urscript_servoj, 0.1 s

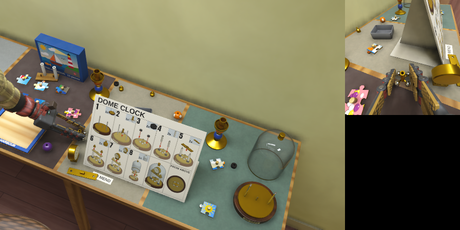R joints -22 54 46 52 -60 60 -32, 654 26 42, 13 -76 -64, -98 -17 0, 36. Torso joints 386. Base. Camera -118 -375 1245, 61 3 -79, 16 -98 9
servoj([-0.3801, 0.9433, 0.8037, 0.9016, -1.0420, 1.0539, -0.5543])
rq_move(186)
set_torso([0.386])
set_base([0.000, 0.000, 0.0000])

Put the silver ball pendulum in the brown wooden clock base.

rq_move(243)
